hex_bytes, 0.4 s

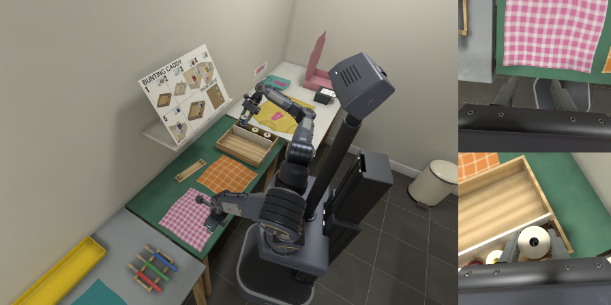R 115 958 1205, -46 82 -35, -61 0 80, 43. L -44 939 476, -18 98 11, 53 0 85, 55. Base. Camera 1065, 2 72 69, 100 -2 0

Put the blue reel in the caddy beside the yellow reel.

6D18029A97FD80180DB458008008008008008007F8800800800
